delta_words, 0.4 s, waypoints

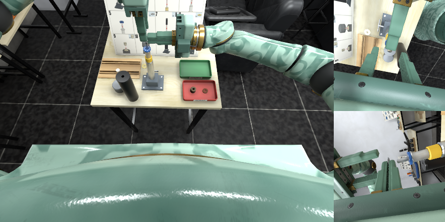R -47 298 353, -100 1 1, 1 100 -6, 2. L -66 273 355, -1 100 0, -1 0 -100, 41. Base. Head 0 69. Camera 1322, 0 93 36, 100 0 0

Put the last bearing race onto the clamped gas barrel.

R down 10 tipaway 3 close 2 B500500500
